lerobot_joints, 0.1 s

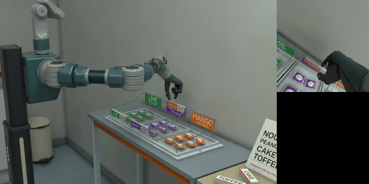R joints 90 48 -88 87 65 -63 44, 669 -200 162, -1 0 -100, 100 2 -1, 12, tips 15 28 125, 15 66 126, 6 44 74, -10 40 66, -21 39 60. Torso joints 662. Base. Camera -482 -1747 713, 50 82 -26, 85 -52 -1
{"j1.pos": 89.7, "j2.pos": 47.6, "j3.pos": -88.4, "j4.pos": 87.1, "j5.pos": 65.4, "j6.pos": -63.5, "j7.pos": 43.9, "grip.pos": 13, "thumb_x.pos": 15.3, "thumb_y.pos": 27.6, "thumb_z.pos": 124.5, "index_x.pos": 15.2, "index_y.pos": 65.8, "index_z.pos": 125.5, "middle_x.pos": 6.5, "middle_y.pos": 43.6, "middle_z.pos": 74.2, "ring_x.pos": -9.8, "ring_y.pos": 40.4, "ring_z.pos": 65.8, "little_x.pos": -21.4, "little_y.pos": 39.4, "little_z.pos": 59.5, "t1.pos": 662.1, "forward.pos": 0.0, "left.pos": 0.0, "turn_left.pos": 0.0}

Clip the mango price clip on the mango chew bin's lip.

{"j1.pos": 88.0, "j2.pos": 45.1, "j3.pos": -88.5, "j4.pos": 82.2, "j5.pos": 64.2, "j6.pos": -60.8, "j7.pos": 42.3, "grip.pos": 13, "thumb_x.pos": 15.2, "thumb_y.pos": 27.6, "thumb_z.pos": 124.6, "index_x.pos": 15.3, "index_y.pos": 65.5, "index_z.pos": 125.5, "middle_x.pos": 6.4, "middle_y.pos": 43.7, "middle_z.pos": 73.7, "ring_x.pos": -9.8, "ring_y.pos": 40.5, "ring_z.pos": 65.9, "little_x.pos": -20.6, "little_y.pos": 39.3, "little_z.pos": 59.1, "t1.pos": 662.1, "forward.pos": -0.1, "left.pos": -0.1, "turn_left.pos": 0.0}
